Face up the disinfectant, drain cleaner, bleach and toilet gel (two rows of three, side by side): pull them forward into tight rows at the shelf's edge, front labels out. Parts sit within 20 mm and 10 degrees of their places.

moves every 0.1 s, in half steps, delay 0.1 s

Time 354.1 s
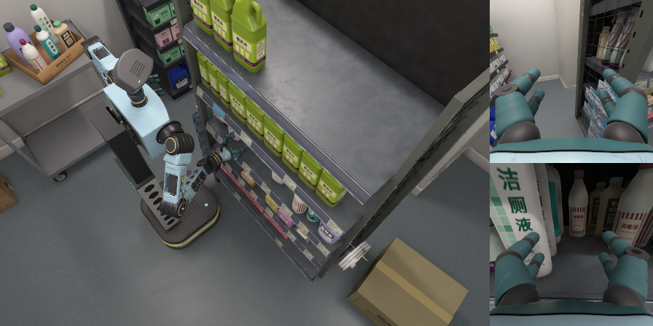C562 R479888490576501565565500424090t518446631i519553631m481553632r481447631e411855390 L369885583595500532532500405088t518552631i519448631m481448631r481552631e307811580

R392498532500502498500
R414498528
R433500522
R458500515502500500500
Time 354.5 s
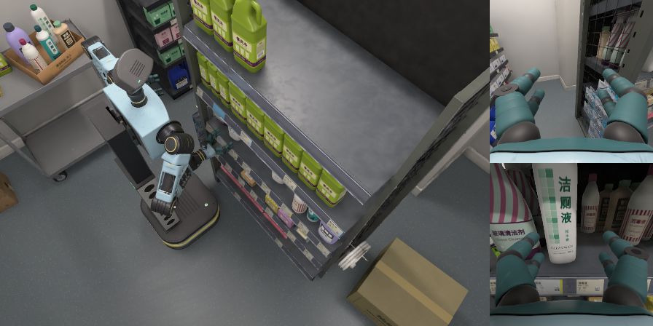C562 R461887494577500563563500423091t518446632i519553631m481553632r481447631e402854392 L368885584595500533533500405088t518552631i519448631m481448631r481552631e307811580

hold
hold
hold
hold
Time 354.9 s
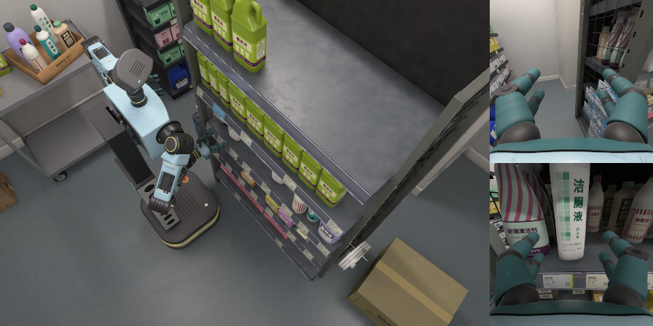C562 R456887496578500563563500422091t518446632i519553631m481553632r481447631e400854394 L369885583595500532532500405088t518552631i519448631m481448631r481552631e307811580

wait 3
R504502499
hold
hold
R502500498
hold
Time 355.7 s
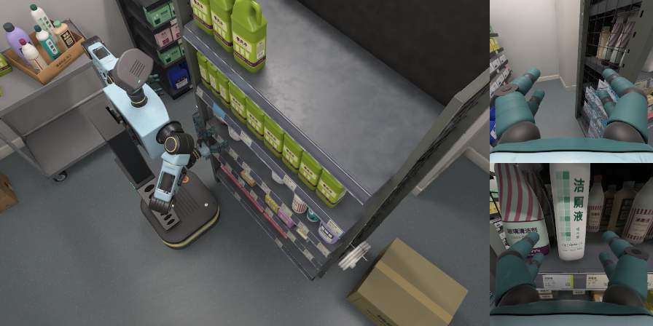C562 R456888496577500563563500423091t518446632i519553631m481553632r481447631e401855394 L368885584595500532532500405088t518552631i519448631m481448631r481552631e307811580

hold
R519500514
R539500531e508526527
R564500552e512540547
R578500563e513548561
R581500565e512548567
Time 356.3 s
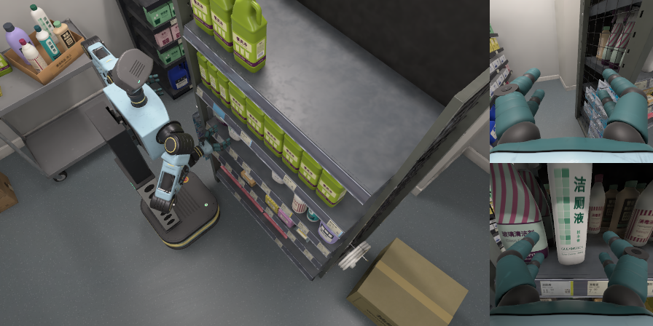C562 R461888500578499563563500422091t518446632i519553631m481553632r481447631e401858397 L368885583595500532532500405088t518552631i519448631m481448631r481552631e307811580

R573500558e511542563
R561498547e509532553
R546498535e508522541
R529498521
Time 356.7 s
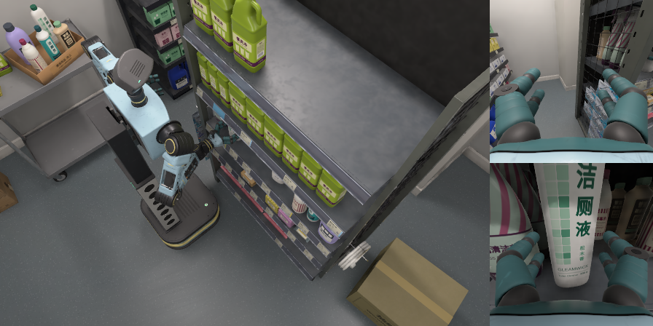C562 R473888510578499563563500422091t518446632i519553631m481553632r481447631e404865407 L369885584595500533533500405088t518552631i519448631m481448631r481552631e307811581

hold
hold
R502500500t500504500i500495500m500495500r500505500
Rt500510500i500489500m500489500r500511500
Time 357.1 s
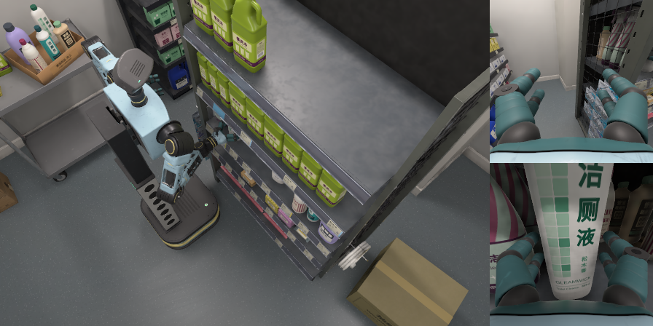C562 R476888513577500563563500423091t518446632i519553631m481553632r481447631e404867411 L369885584595500532532500405088t518552631i519448631m481448631r481552631e307811580

Rr500511500
Rt500510500i500489500m500490500r500511500
R502500498t500510500i500489500m500489500r500511500
Rt500510500i500501500m500501500r500499500
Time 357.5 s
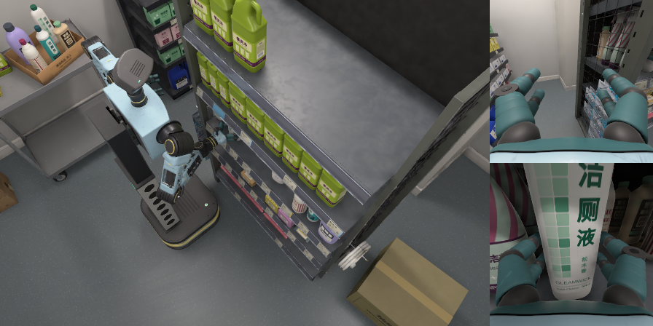C562 R476888513577500563563500423071t518456632i519543631m481544632r481457631e404867411 L369885584595500532532500405088t518552631i519448631m481448631r481552631e307811580

Rt500503500i500493500m500493500r500508500
Rt500512498i500477497m500477497r500523497
Rt500521496i500462492m500462492r500537492
Rt500524495i500461490m500461490r500539490
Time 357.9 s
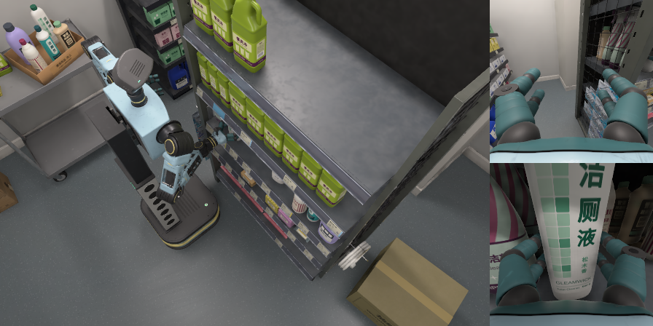C562 R476887513577500563563500423066t518459631i519541631m481542631r481459631e404867411 L369885584595500532532500405088t518552631i519448631m481448631r481552631e307811580

Rm500462491
R500496498
R500490498i500463491
hold
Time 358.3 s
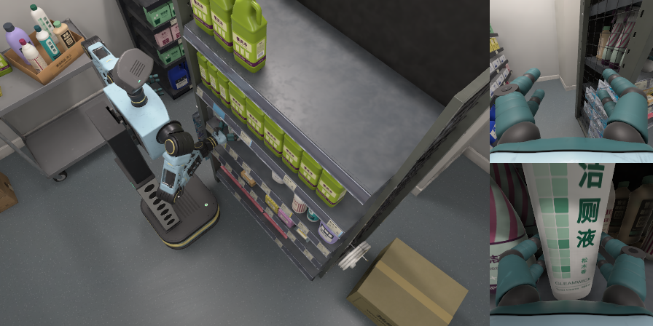C562 R476887513577500563563500423065t518459631i519540631m481541631r481459631e404867411 L369885584595500532532500405088t518552631i519448631m481448631r481552631e307811580

hold
hold
hold
hold
R509496484
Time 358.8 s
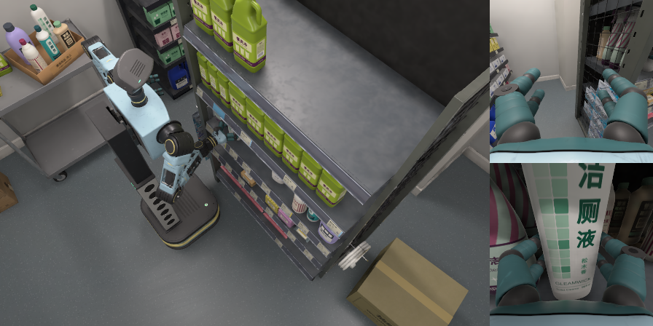C562 R476887513577500563563500423065t518459631i519540631m481541631r481459631e404866411 L369885584595500532532500405088t518552631i519448631m481448631r481552631e307811580

R520498467
R535498444500498500500
R547496423
R562496404500498500500
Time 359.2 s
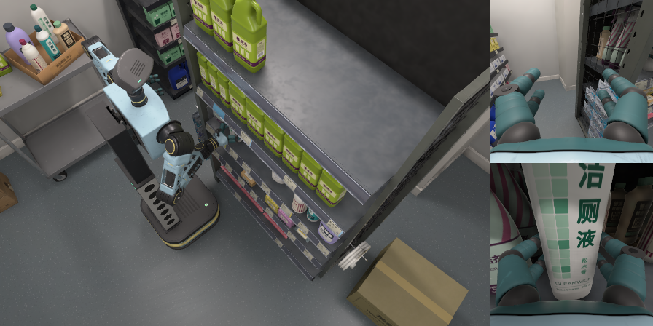C562 R479887509577500564564500423065t518459631i519540631m481541631r481459631e405865408 L369885584595500532532500405088t518552631i519448631m481448631r481552631e307811580

R571498389
R576498382500498500500
R577498378
R576496382500498500500
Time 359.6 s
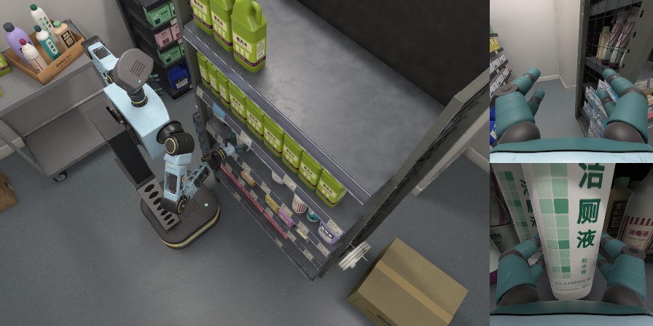C562 R489887493576500565565500424065t518459631i519540631m481541631r481459631e414859394 L369885584595500532532500405088t518552631i519448631m481448631r481552631e307811580

R573496389
R564496403
R554496417500500498500
R542496436
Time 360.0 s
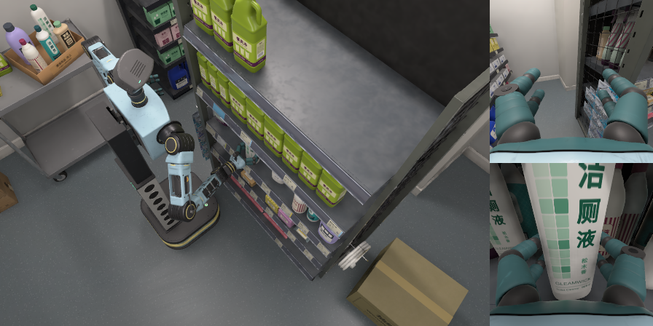C562 R500887475575501566566501425065t518459631i519540631m481541631r481459631e425848382 L369885583595500532532500405088t518552631i519448631m481448631r481552631e307811580

R531498451
R520504469
R511510483t500518498i500471495m500471495r500529495
R503510493t500506500i500490500m500490500r500510500
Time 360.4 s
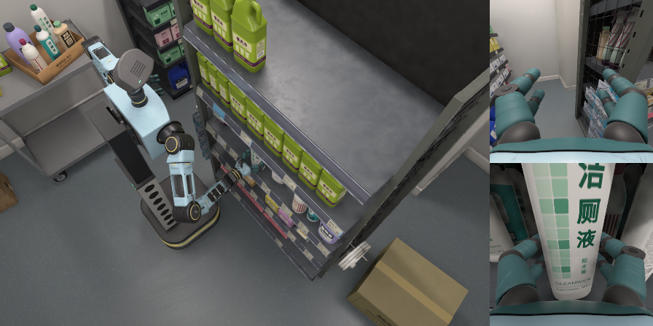C562 R506887466575500566566500425065t518459631i519540631m481541631r481459631e431842378 L369885583595500532532500405088t518552631i519448631m481448631r481552631e307811580

R500506498500500500500t500499500i500501500m500501500r500499500
Rt500497500i500503500m500503500r500497500
Rt500495500i500504500m500505500r500495500
Rt500488500i500511500m500511500r500489500
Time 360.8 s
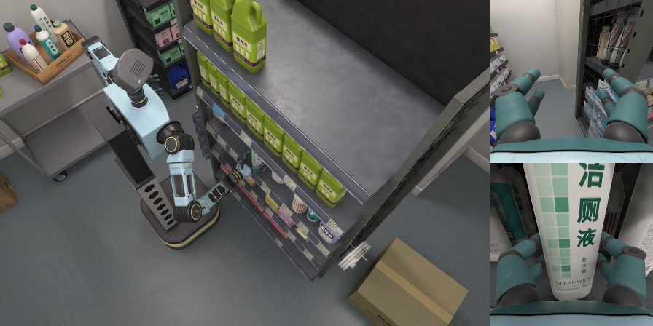C562 R507888466575500566566500425070t518457631i519543631m481544631r481457631e431843378 L369885583595500532532500405088t518552631i519448631m481448631r481552631e307811580

R500500498t500490500r500491500
Rt500495500i500507500m500506500r500494500
Ri500502499m500501499
hold
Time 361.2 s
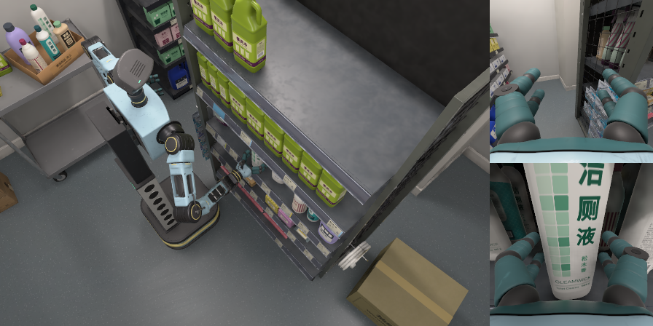C562 R507888466575500566566500425089t518447631i519553631m481553631r481448631e431843378 L369885583595500532532500405088t519552631i519448631m481448631r481552631e307811580

Rm500499500
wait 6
R490500490500496500500
R479500480500492500500
R468500462500486500500
R461500449500482500500t501499500i500501500m500501499
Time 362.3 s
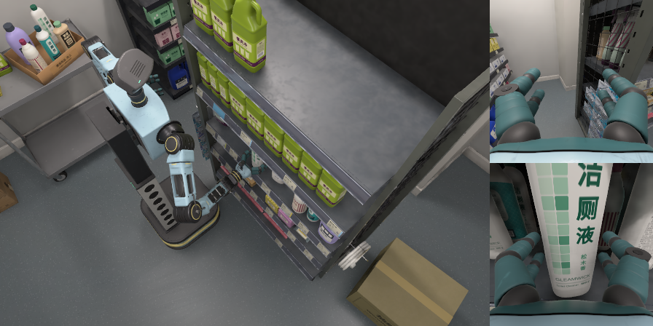C562 R505888465574500568568500426089t518448631i519552631m481552631r481447631e432841377 L369885583595500532532500405088t518552631i519448631m481448631r481552631e307811580

R460500443502478500500m500501499
R462496443504476499500m500501500e490454480
R466494442504474499500e412496492
R470498435502476500500e372522504
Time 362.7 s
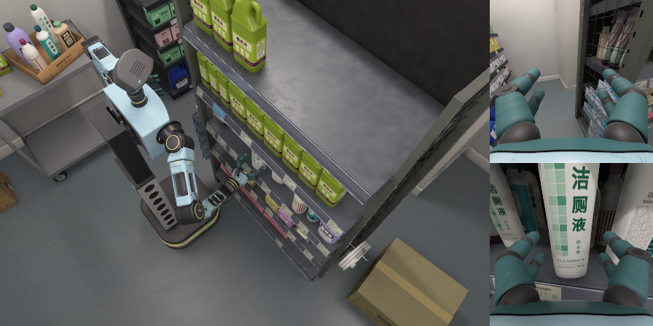C562 R499888456566500575575500434090t519447631i519553631m481553631r481447631e436830372 L369885583595500532532500405088t518552631i519448631m481448631r481552631e307811580

R474504432498478500500e380528513
R477508437496480501500e417520515
R482508453496484501500e449514512
R490506471498488500500e475508507
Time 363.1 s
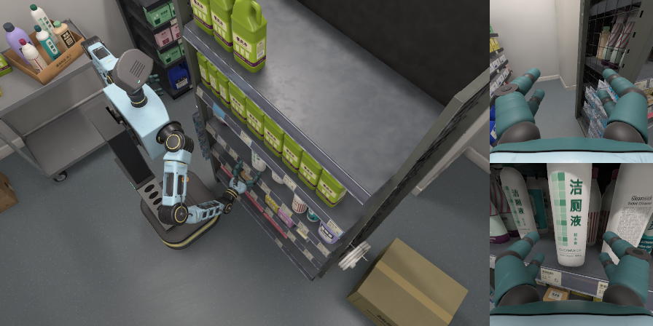C562 R494887447556499583583500444090t519447631i519553631m481553631r481447631e418833373 L368885583595500532532500405088t519552631i519448631m481448631r481552631e307811580

hold
hold
R500500498
hold
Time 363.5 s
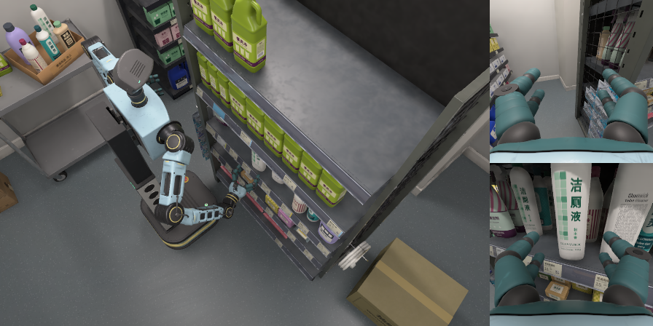C562 R493888443551500586586500449090t519447631i519553631m481553631r481447631e415834374 L369885583595500532532500405088t518552631i519448631m481448631r481552631e307811580

hold
R509500512
R521500532
R536500558
R549500580
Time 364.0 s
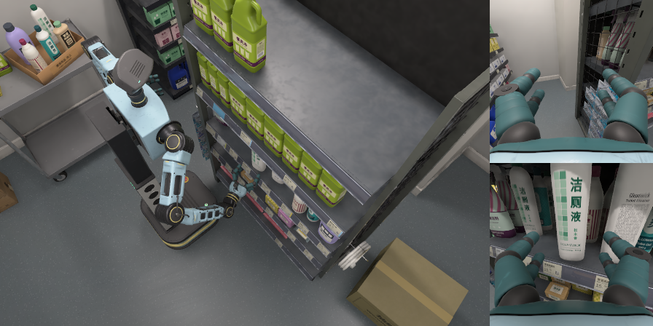C562 R494888445551500586586500449090t519447631i519553631m481553631r481447631e416835374 L369885583595500532532500405088t518552631i519448631m481448631r481552631e307811580

R553498589
R550498586
R543498571
R532500557
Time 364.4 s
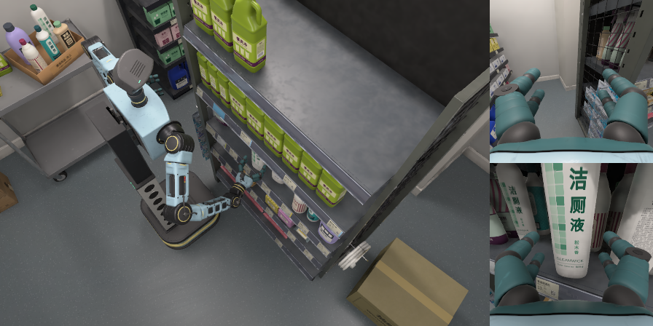C562 R502888458551499586586500449090t519447631i519553631m481553631r481447631e422842377 L369885583595500532532500405088t519552631i519448631m481448631r481552631e307811580

R522500538
hold
hold
Rt500502500i500498500m500499500
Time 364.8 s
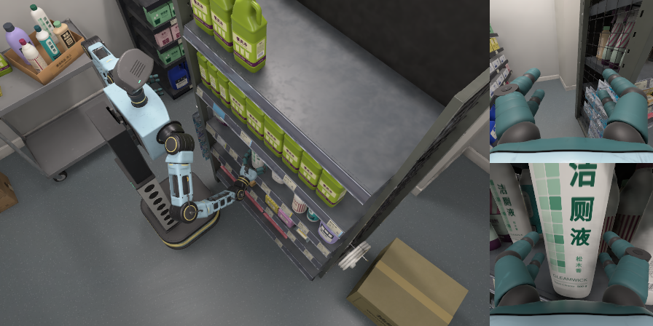C562 R506888465551500586586500449090t519447631i519553631m481553631r481447631e427846380 L369885583595500532532500405088t518552631i519448631m481448631r481552631e307811580

Rt500512500i500487500m500488500r500511499
Rt500512500
Rt500512500i500487500m500489500r500511500
Rt500512500i500487500m500489500r500512500
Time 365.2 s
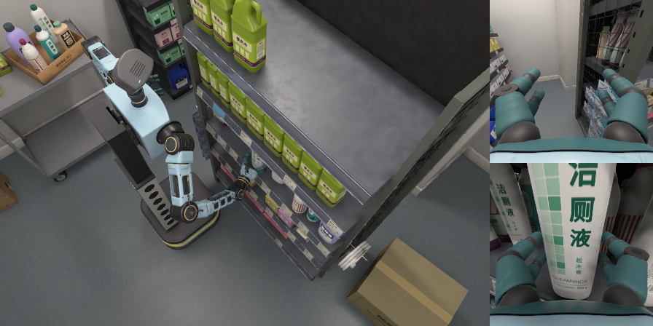C562 R506888466551500586586500449073t519456631i519545631m481546631r481454631e427846380 L369885583595500532532500405088t519552631i519448631m481448631r481552631e307811580

Rt500501500i500498500m500499500r500502500
Rt500510499i500483499m500484499r500516499
Rt500520497i500468494m500469495r500530495
Rt500526495i500459490m500460491r500539491
R500496500
R500490500
hold
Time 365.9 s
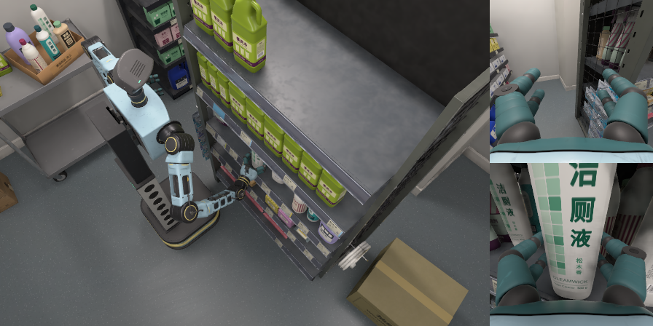C562 R506888466551500586586500449066t519459631i519541631m481542631r481459631e427846380 L369885583595500532532500405088t518552631i519448631m481448631r481552631e307811580

R500490500
hold
hold
hold
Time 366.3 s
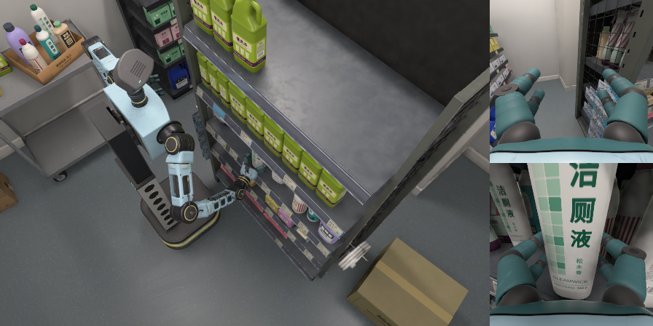C562 R507887466551500586586500449066t519460631i519541631m481542631r481459631e427845380 L369885583595500532532500405088t519552631i519448631m481448631r481552631e307811580

hold
Re509492494
Re530476486
Re551460479
Re569448478
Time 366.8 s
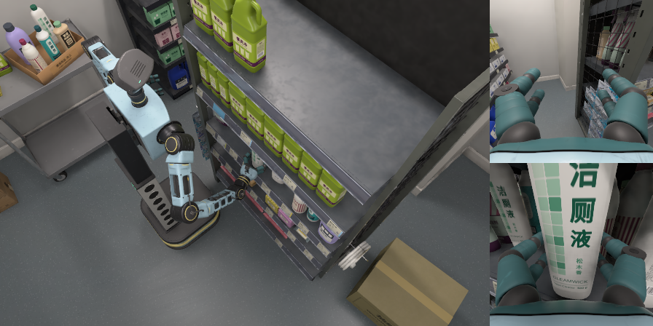C562 R506887466551500586586500449066t519460631i519541631m481542631r481459631e428844379 L369885583595500532532500405088t518552631i519448631m481448631r481552631e307811580

Re580442481
Re587438488
Re595436497
R500498500500502500500e589442504
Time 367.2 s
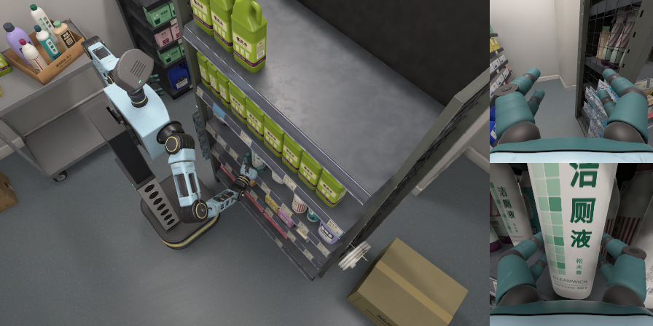C562 R506886466551500586586500449066t519460631i519541631m481542631r481459631e440836376 L369885583595500532532500405088t518552631i519448631m481448631r481552631e307811580

R500498502500508500500e556464505
R501498506500514500500e515494503
R500498512500522500500
R501498516498530500500
